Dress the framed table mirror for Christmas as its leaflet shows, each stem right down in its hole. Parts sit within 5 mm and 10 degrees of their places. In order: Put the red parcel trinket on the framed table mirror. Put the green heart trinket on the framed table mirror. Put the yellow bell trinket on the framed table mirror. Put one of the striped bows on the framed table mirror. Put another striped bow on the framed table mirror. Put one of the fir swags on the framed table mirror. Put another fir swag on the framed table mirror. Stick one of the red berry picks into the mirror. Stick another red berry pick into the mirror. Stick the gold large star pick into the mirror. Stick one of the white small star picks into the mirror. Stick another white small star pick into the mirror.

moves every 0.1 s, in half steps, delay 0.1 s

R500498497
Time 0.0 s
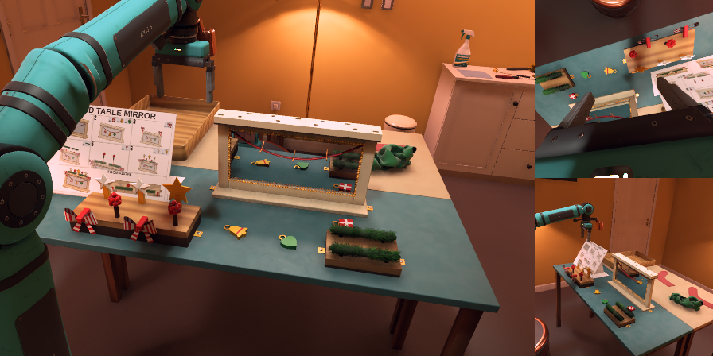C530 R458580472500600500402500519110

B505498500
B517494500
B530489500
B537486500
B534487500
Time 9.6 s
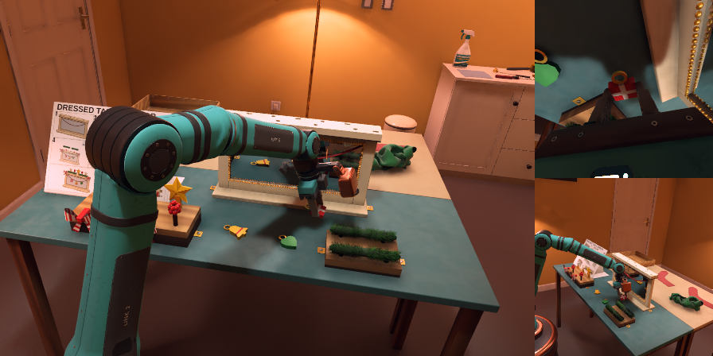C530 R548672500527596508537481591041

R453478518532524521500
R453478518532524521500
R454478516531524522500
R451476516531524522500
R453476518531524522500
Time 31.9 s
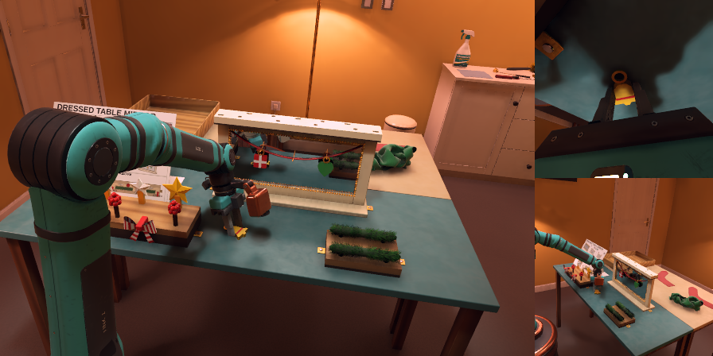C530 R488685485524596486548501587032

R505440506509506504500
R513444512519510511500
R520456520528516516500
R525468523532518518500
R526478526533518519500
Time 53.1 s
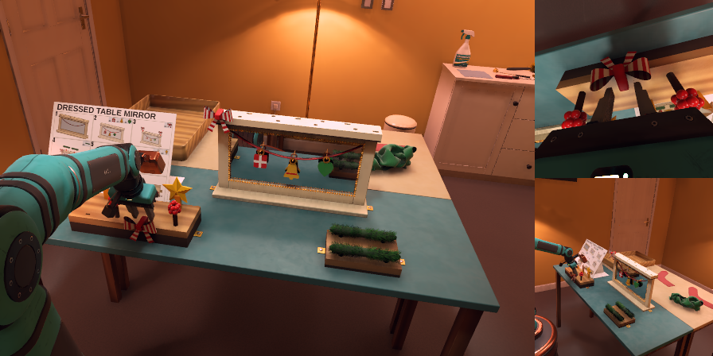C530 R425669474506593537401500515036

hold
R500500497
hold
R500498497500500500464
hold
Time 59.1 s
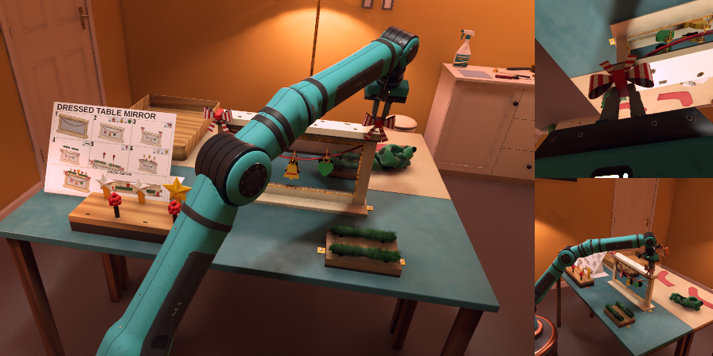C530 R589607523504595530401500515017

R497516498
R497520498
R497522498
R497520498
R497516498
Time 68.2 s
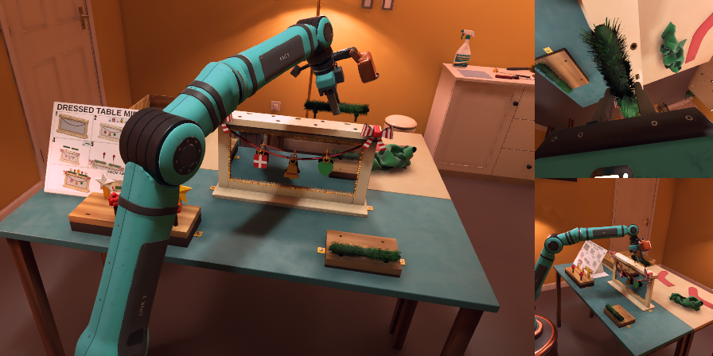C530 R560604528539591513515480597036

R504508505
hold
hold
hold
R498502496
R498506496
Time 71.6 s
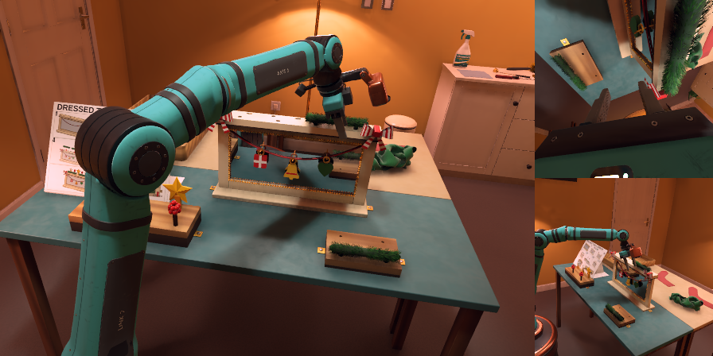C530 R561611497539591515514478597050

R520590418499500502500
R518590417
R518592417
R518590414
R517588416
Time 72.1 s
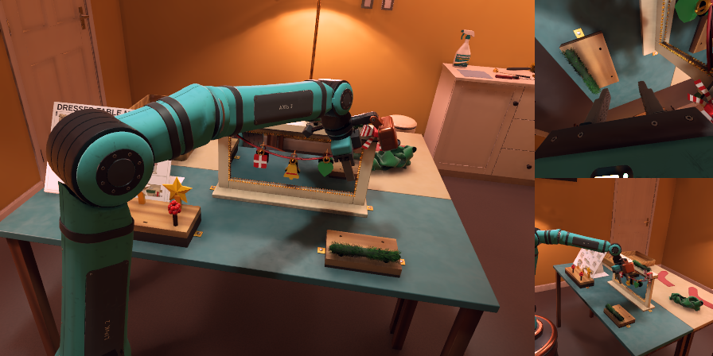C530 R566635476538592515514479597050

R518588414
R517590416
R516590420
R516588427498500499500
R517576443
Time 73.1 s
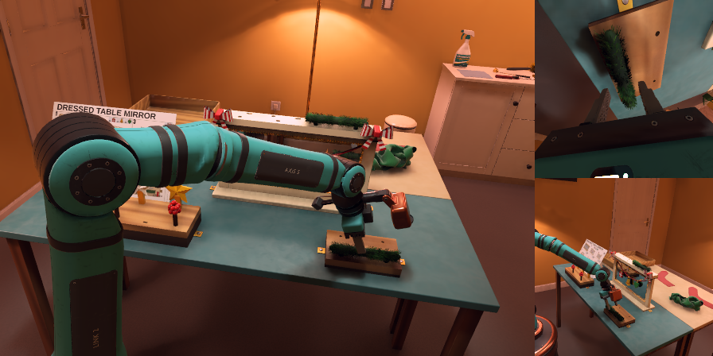C530 R573665453538591514514479597050

hold
R507512500
R513526502
R516540505
R515540506
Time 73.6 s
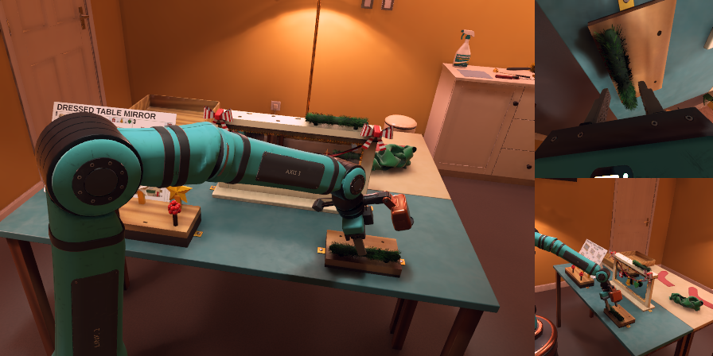C530 R574669453538592514514479597050

R514534505
R512526504
R507514500
R501504498
hold
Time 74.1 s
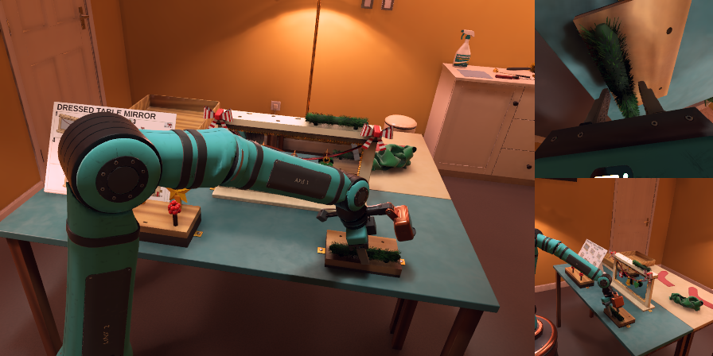C530 R577676454538592514514480597050

R497496498500500500460
R498496499500500500460
R498498499500500500463
hold
hold
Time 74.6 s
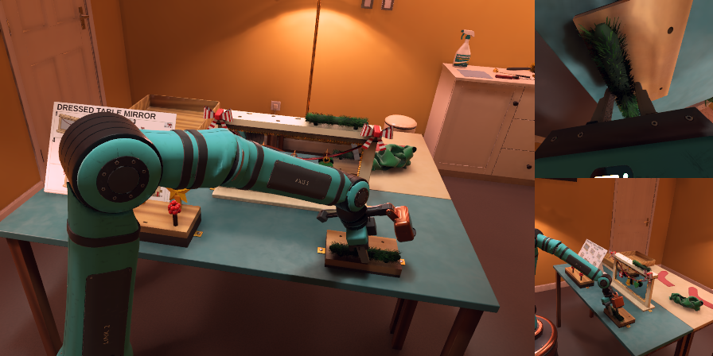C530 R577676454538592514514480597036

hold
R498474499
R496450502
R489424512
R476416527
R459412547500502500500
R443410565
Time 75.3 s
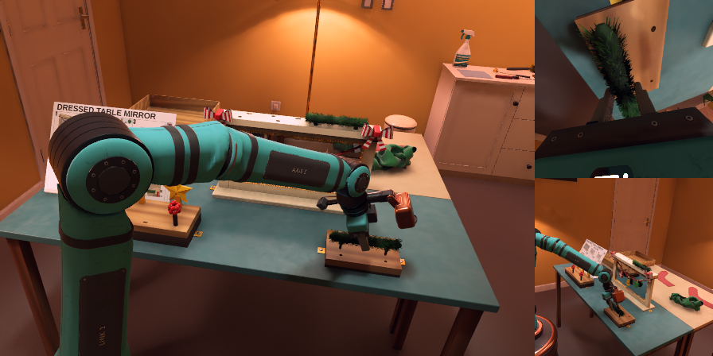C530 R575663457538592514514480597036

R433410575
R429414577
R427416578500502503500
R427418578
R425418579
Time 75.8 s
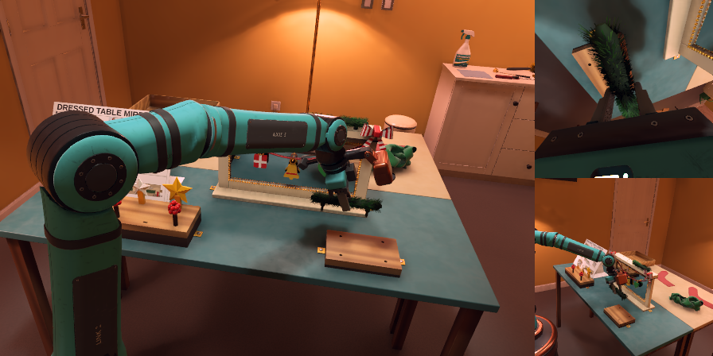C530 R560643475538592513516480597036

R425420579
R425418579503502500500
R427418580
R427418580
R427418580501502498500
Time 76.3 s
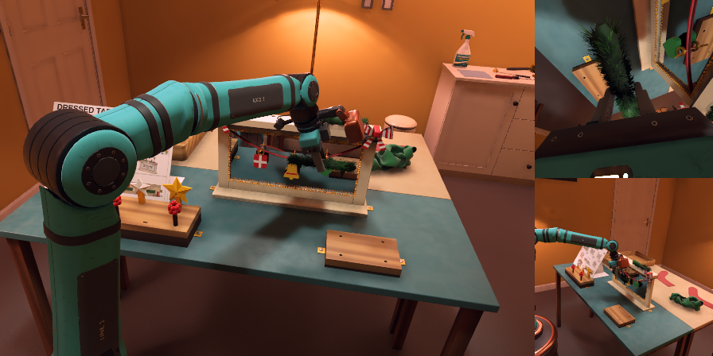C530 R543625494538592513518479596036

R427418578502502497500
R425418577504502498500
R424422578504502498500
R421428581
R415438584
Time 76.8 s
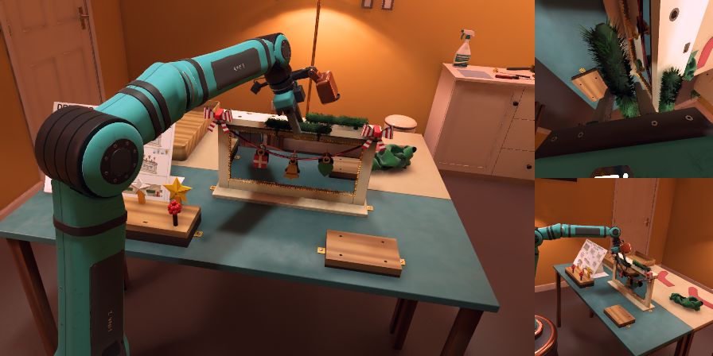C530 R527607512540591514519477596036

R409452585502498501500
R408476586499496502500
R410498583498494503500
R428520569498494503500
R448532549498494503500
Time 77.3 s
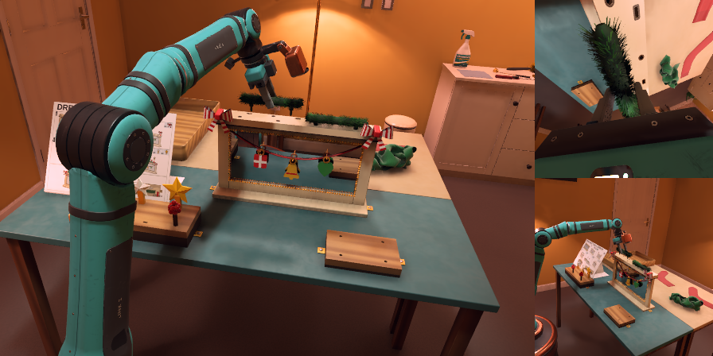C530 R505601534539591513516479596036

R472524522
R488512506
hold
hold
hold
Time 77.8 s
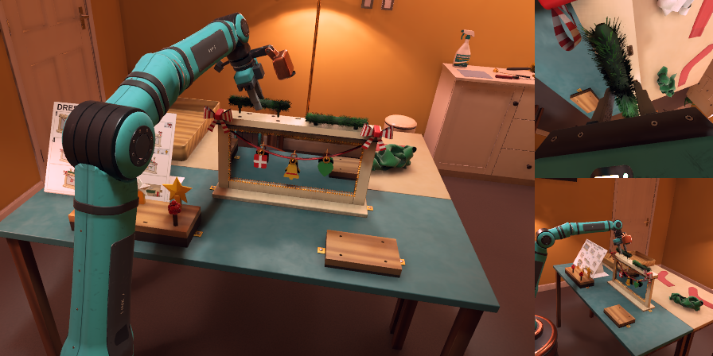C530 R502605537538592514515479597036

hold
hold
hold
R501496498
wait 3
R498502496
R497506498
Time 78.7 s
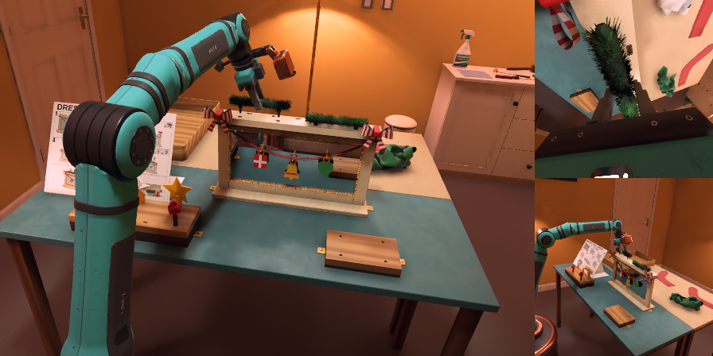C530 R502605537538591514515479597036

R497512498
R498516499
R500522497
R500524497
R498522499
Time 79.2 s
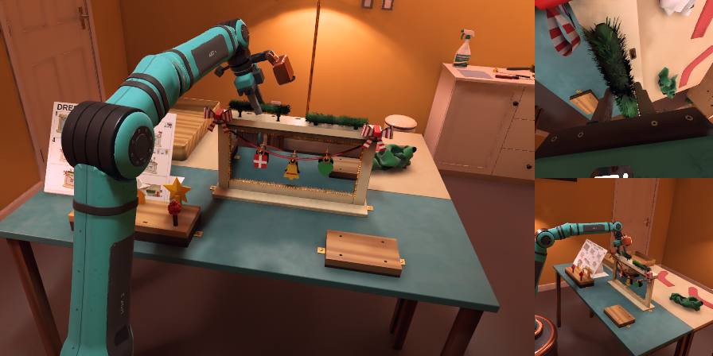C530 R502610537538591514515479597036

R498518499
hold
hold
hold
R500498497499500502510
hold
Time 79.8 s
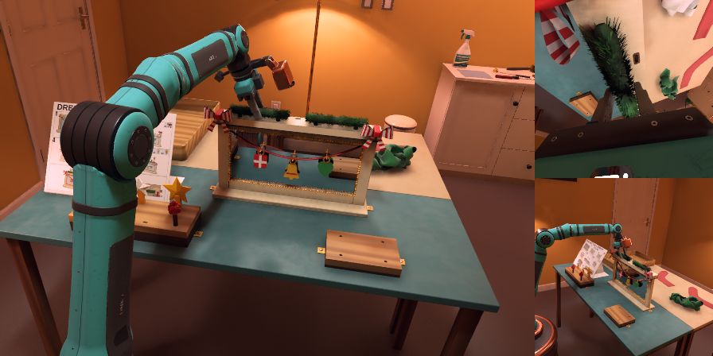C530 R502612537538592514515480597037

hold
R498498499
hold
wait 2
R490476493
R481456489501498498500
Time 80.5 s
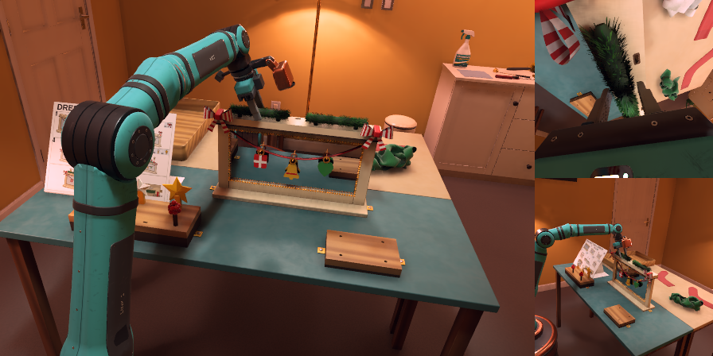C530 R502612537537592513515480597046

R467440474501490498500
R457442457501480498500
R450456439498468499500
R448474428497460498500
R448494425497456498500
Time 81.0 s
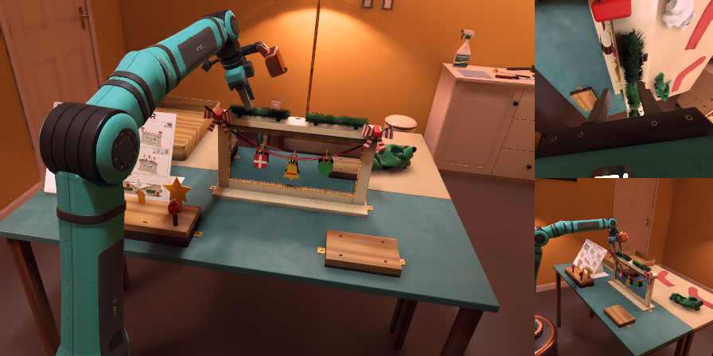C530 R491601526535591520494481598046

R448506425497456498512
R448520425495456496500
R447532427494456498500
R447542427492456497500
R447550427491456499500
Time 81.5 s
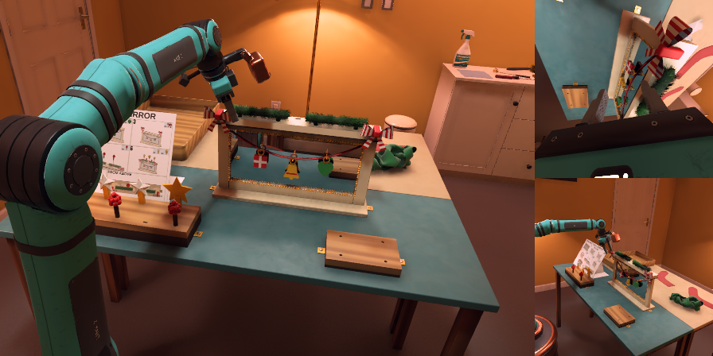C530 R480607511530592527463485591058

R446556429492456497500
R446558429494456498500
R446558429494456498500
R446558429494456498500
R447558430495458496500
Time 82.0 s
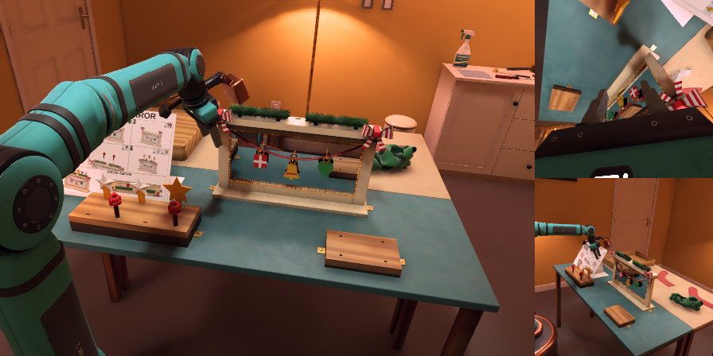C530 R467620495522593531432491573058

R447556430495458496500
R449556431496456495500
R451556435498456496500
R451558438499456494500
R452558440501456496500
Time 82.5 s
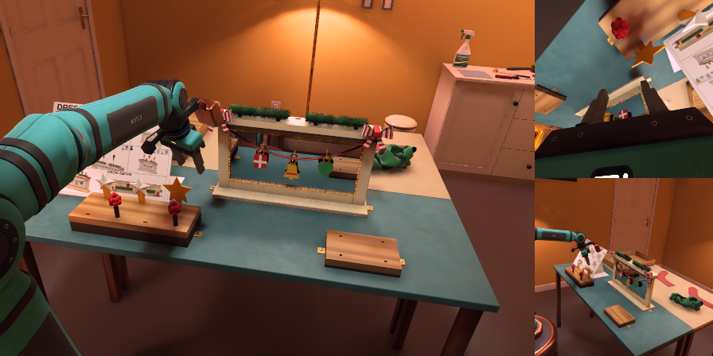C530 R456634480514593535411496546058

R452562443499456494500
R457564447500458497500
R467562461500466497500
R476554475501476498500
R487534488501486498500
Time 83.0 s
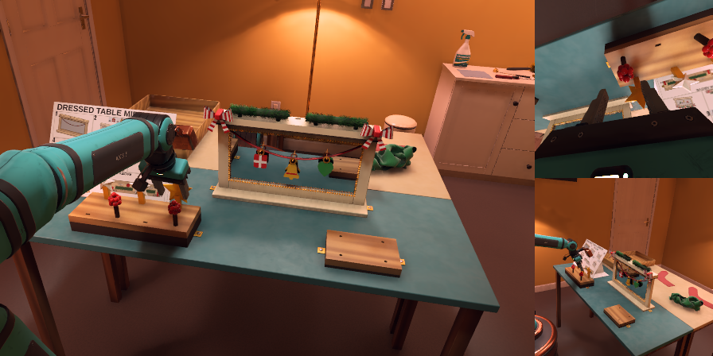C530 R446650470506592538401500516058

hold
hold
hold
R501516506
R501532513497502500500
R502546518
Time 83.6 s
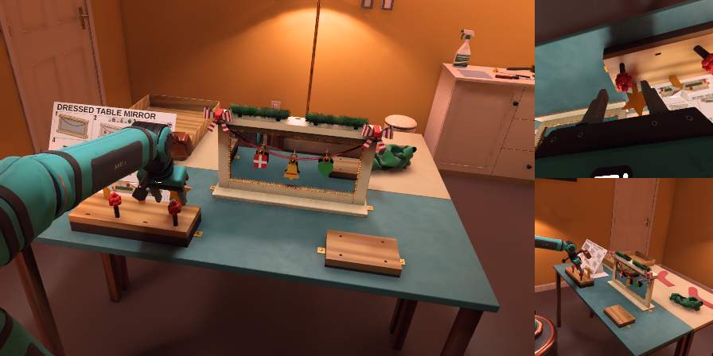C530 R446652470506592539401500515058

R503546520
R504542515
R503534512
R500520507
hold
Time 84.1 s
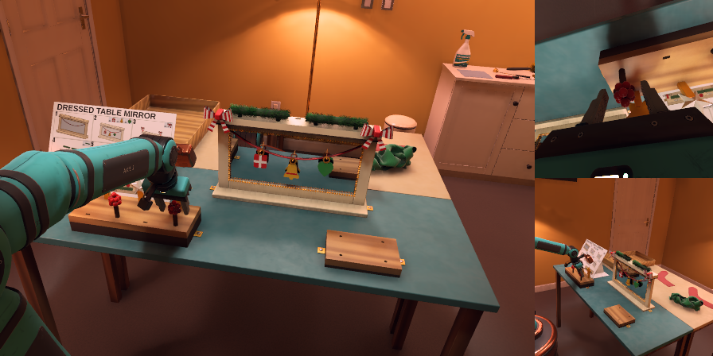C530 R447663474506593537401500515058

hold
hold
R501498498500500500460
R501498498500500500460
R501498498500500500460
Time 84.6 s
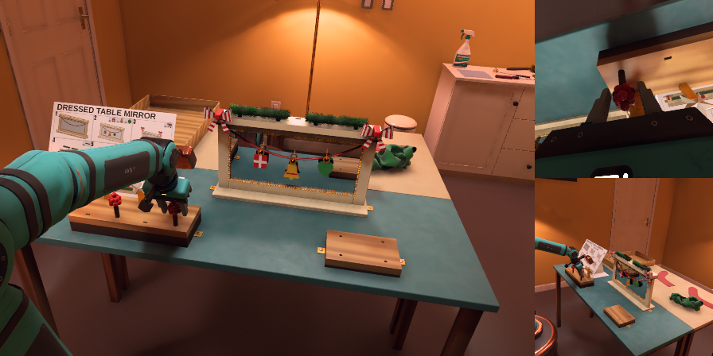C530 R447663474506593537401500515034

R498498499500500500490
R498498499500500500490
R498498499500500500490
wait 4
R501476498
R503452500
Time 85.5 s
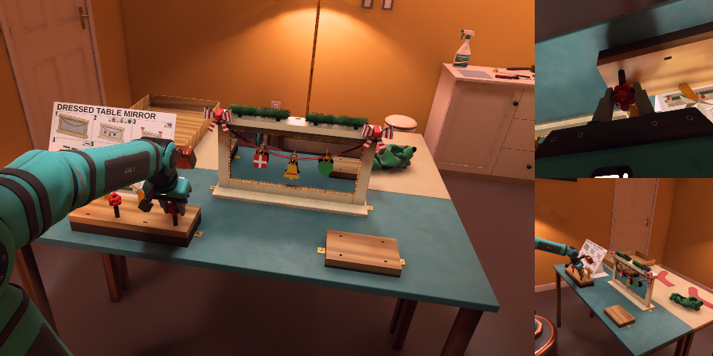C530 R447662474506593537401500515034

R510426507
R520416517
R538406533503502500500
R554402544
R567402551504502498500
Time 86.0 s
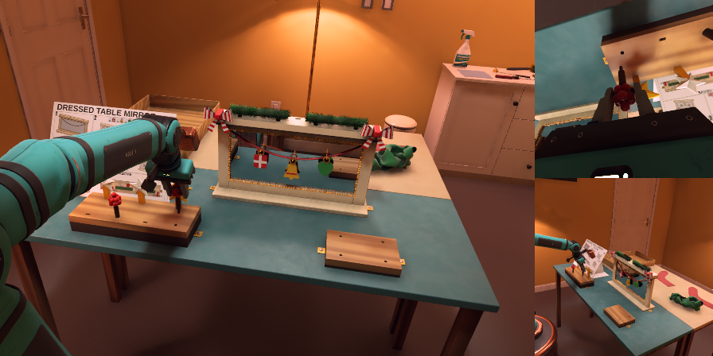C530 R451645478506592538401500516034

R572404554502502497500
R577406553
R580410553502502497500
R585412554502502497500
R585414554504502495500
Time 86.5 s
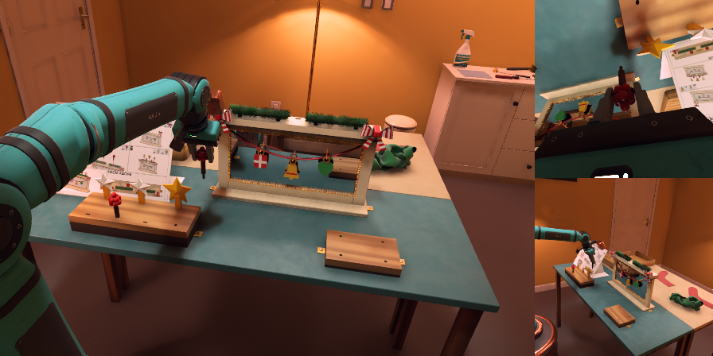C530 R469624491507592539401501517034

R587418558
R587422560504502498500
R586424565504502498500
R585424567505502496500
R583426570507502497500
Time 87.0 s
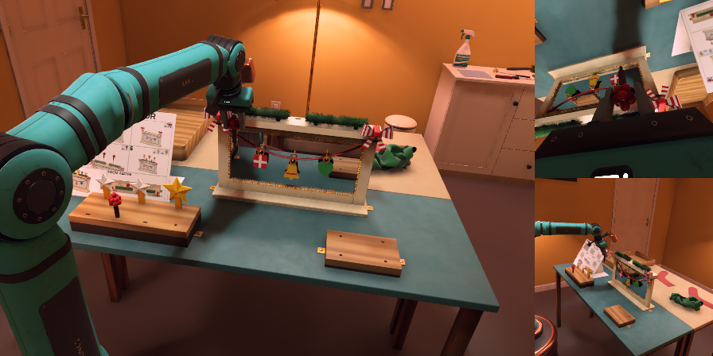C530 R491604507510591541402502518034

R583428573507502497500
R583430577508502499500
R583434580508502499500
R586438579508502499500
R587446580507502500500
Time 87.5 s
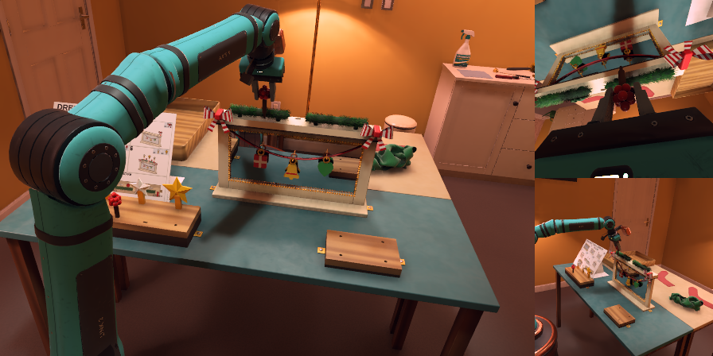C530 R509590522511588545402502520034

R594456578507500500500
R599470574
R607494560500498500500
R610518545493496503500
R608546524488496503500
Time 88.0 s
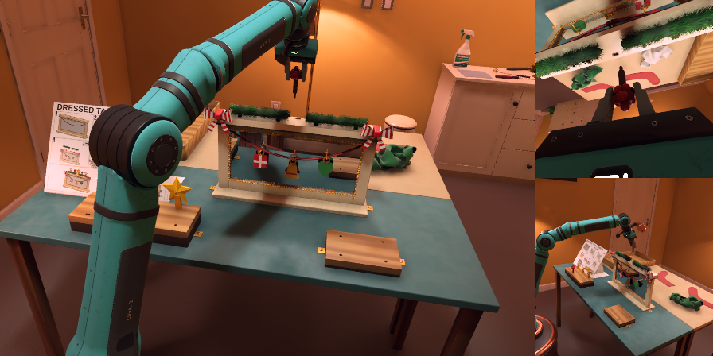C530 R532583539510587547402501519034

R599562507483494503500
R572566496484496501500
R547558490489496502500
R520536492
hold
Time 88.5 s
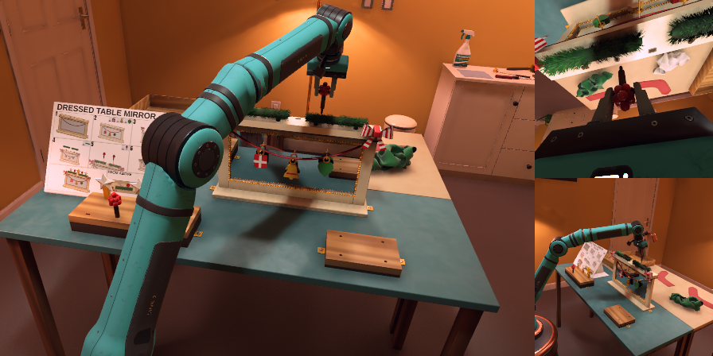C530 R551597540506592538401500515034

R500500497498500499500
hold
R498498499
hold
hold
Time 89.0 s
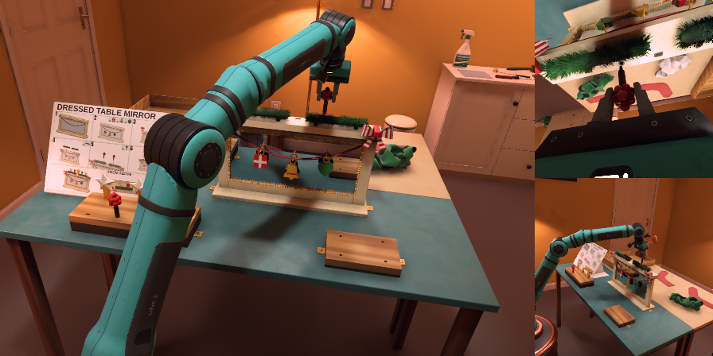C530 R551598540506593537401500515034

R497496498
R494496498
hold
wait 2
R498500499499500502500
R498504499
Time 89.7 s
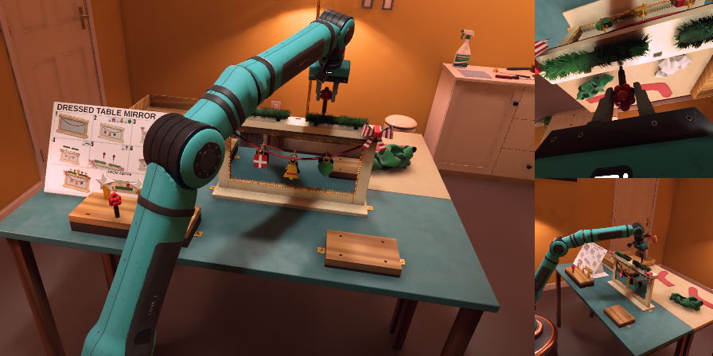C530 R551598540506593537401500515034

R498512499
R497516498
R497520498
R497520498
R497520498
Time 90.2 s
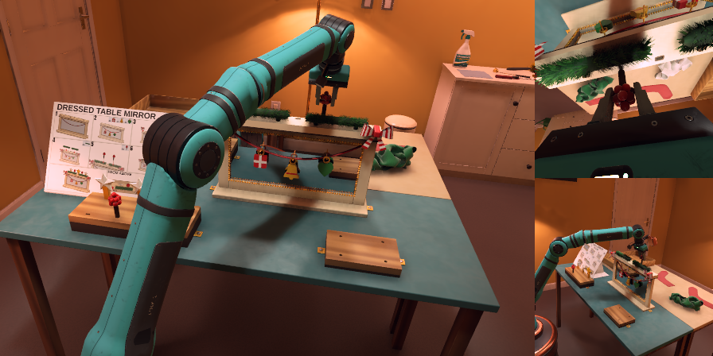C530 R551603540505593537401500515034

R497518498
hold
hold
hold
R498498499500500500516
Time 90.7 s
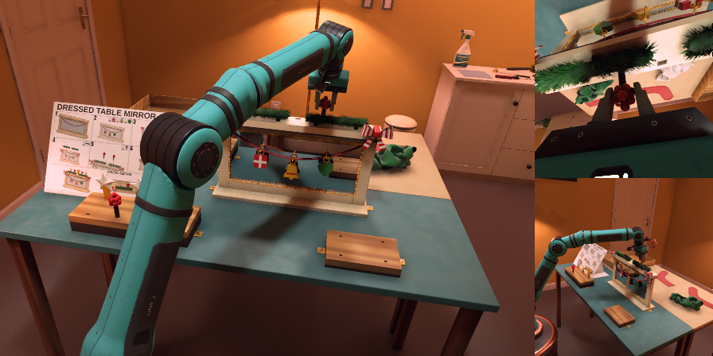C530 R551605540505593537401500515035

hold
hold
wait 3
R495476489
R494454478
R485438452501502496500
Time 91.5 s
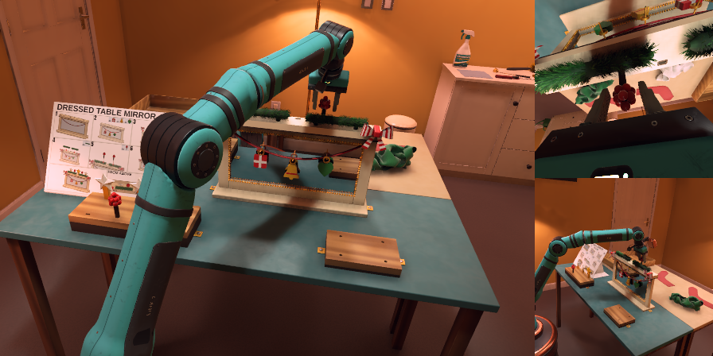C530 R551604539505593537401500515050

R475442432500504493500
R448460415500506490500
R423482412500506490500
R400504420500506490500
R388518434497504493508
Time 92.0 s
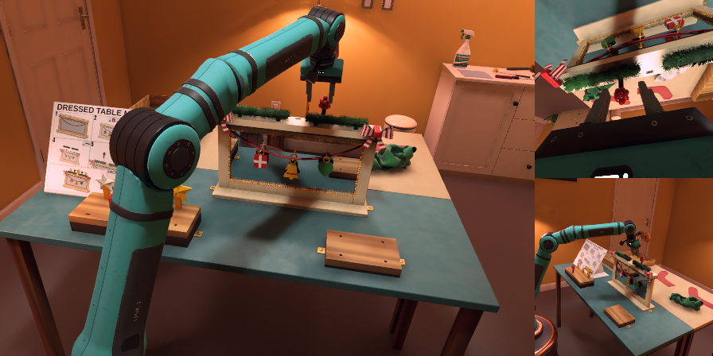C530 R538595521513592537402506519050

R380528448495502496500
R376534457494502498500
R375536461
R374538463496500502500
R374538463
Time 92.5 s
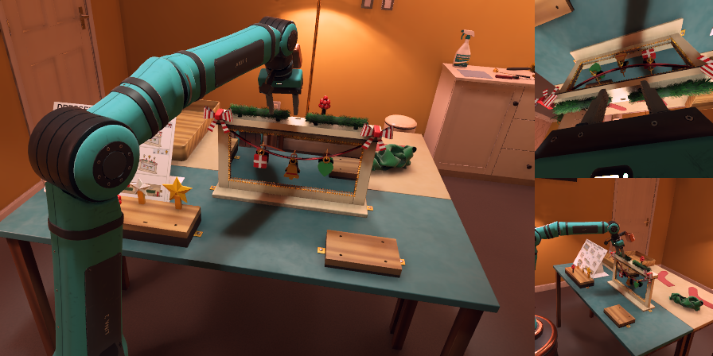C530 R513603512516593534403509521058

R375540464496500502500
R375540461496500502500
R378542461
R378542457
R380542455500498503500
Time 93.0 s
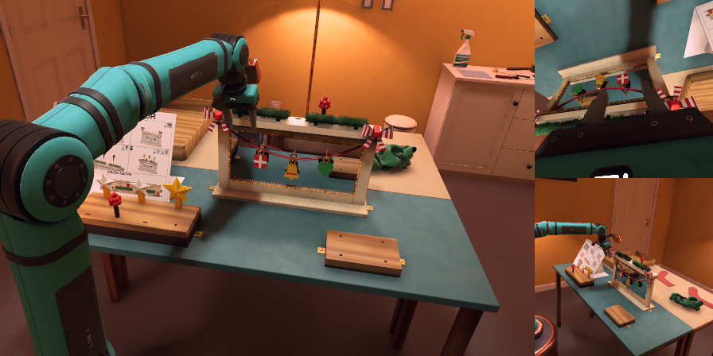C530 R484613504515594531403508521058

R380542455
R381544456501498506500
R381544456
R382544454502498504500
R382546454502498504500
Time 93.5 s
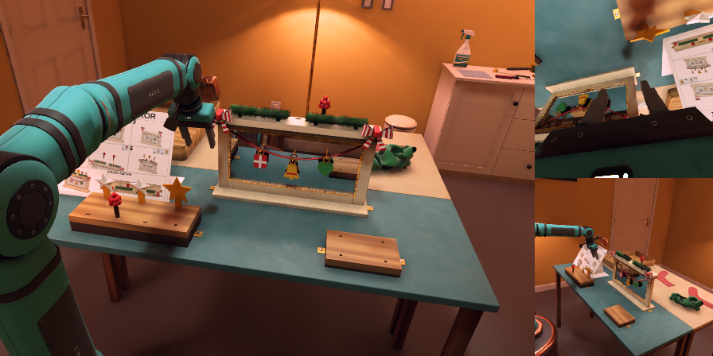C530 R457623495513594532402507520058

R381548456502498504500
R381548456504498505500
R383550457504498505500
R383550457504496505500
R383552457504496505500
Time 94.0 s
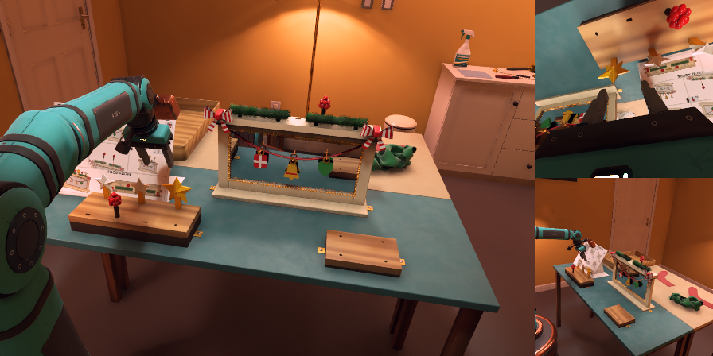C530 R427636484510593535402504518058

R387554455504496505500
R393556457503496507500
R413554467
R436548479502498504500
R465530490500498503500
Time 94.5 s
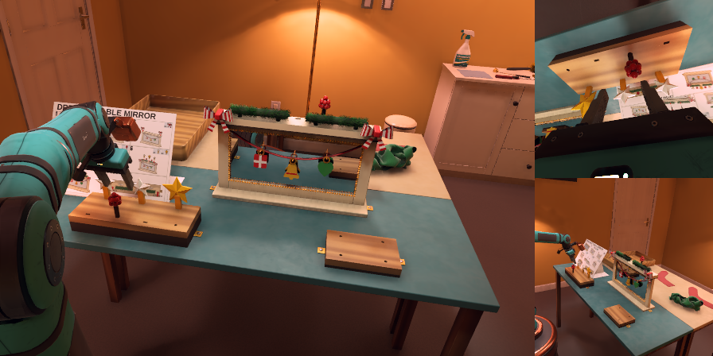C530 R406648477507593537401501516058

hold
R497500498
hold
hold
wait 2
R503498500
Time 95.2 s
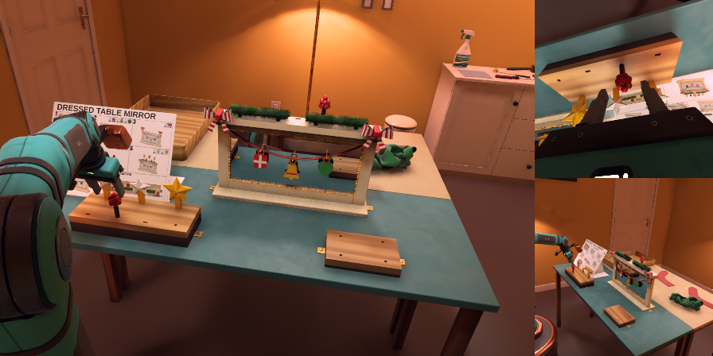C530 R403651476506593537401500515058

hold
hold
R501498498
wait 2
R502514504
R502532511
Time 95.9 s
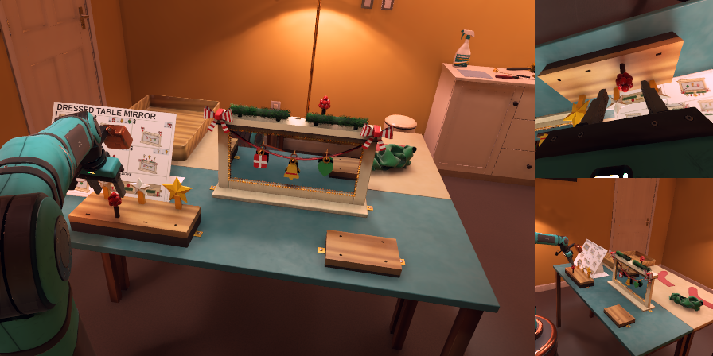C530 R403651476506593537401500515058

R503546517
R502546518503500500500
R501542516
R501534513
R501518506
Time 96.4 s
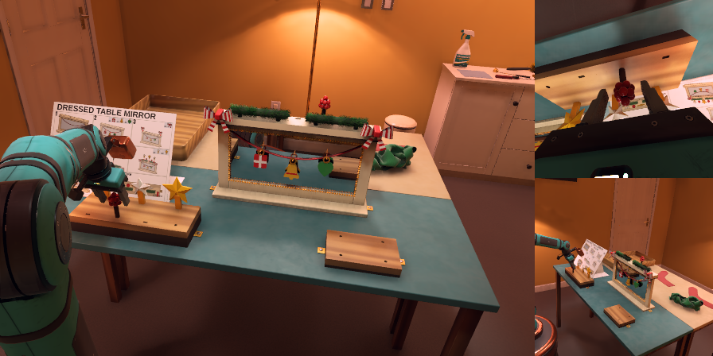C530 R404662480506592538401500515058

R502506501
hold
R501498498500500500460
R498498499500500500460
R498498499500500500460
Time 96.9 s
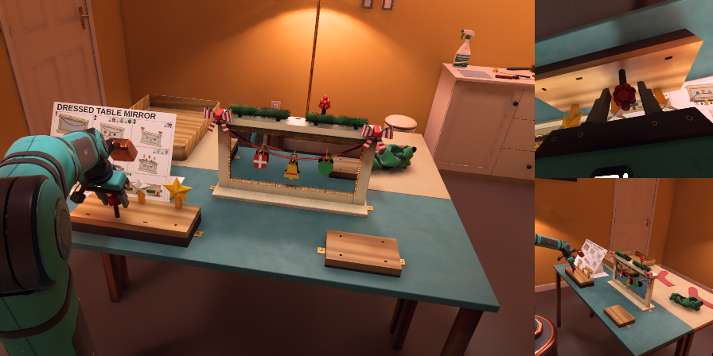C530 R404663481506592538401500515034

R498498499500500500490
R501498498500500500490
R501498498500500500490
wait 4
R500478497
R500454500
R507430507499502502500
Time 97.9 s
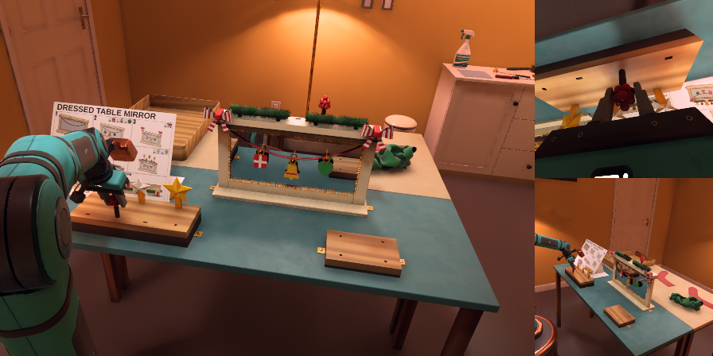C530 R404661481506592538401500515034

R514420518496502499500
R528410533492504497500
R539404548491504496500
R551402556488506496500
R557404558488506496500
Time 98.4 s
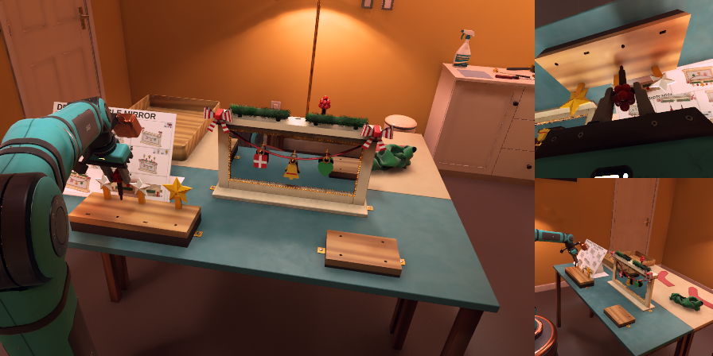C530 R411639489508594532402502518034

R561404556490506497500
R562406555491504499500
R566408555491504499500
R569410555493504500500
R575410554496504499500
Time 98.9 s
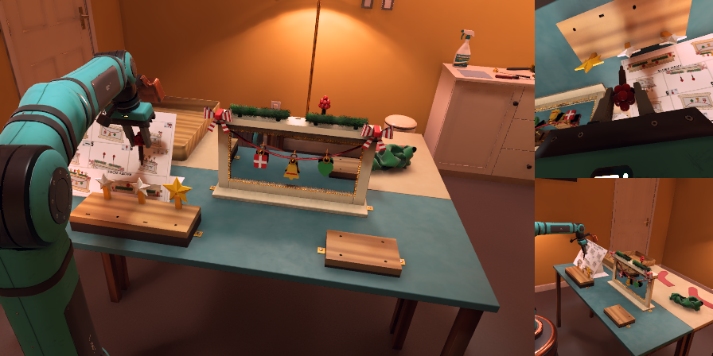C530 R424620501510596525402504521034

R576412552
R580414553500502500500
R581420556503502500500
R584424558
R584428561506502499500
